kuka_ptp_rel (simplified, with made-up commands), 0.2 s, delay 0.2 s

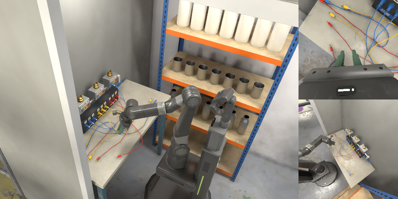R joints -32 5 98 4 56 -11, 434 173 941, 28 25 -93, 67 -75 0, 24. Torso joints 265. Base. Camera -249 1150 2256, 33 -68 -66, -88 -47 4

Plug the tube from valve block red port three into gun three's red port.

PTP_REL {A1 -4.15, A2 1.59, A3 2.34, A4 1.03, A5 -3.78, A6 -2.13}
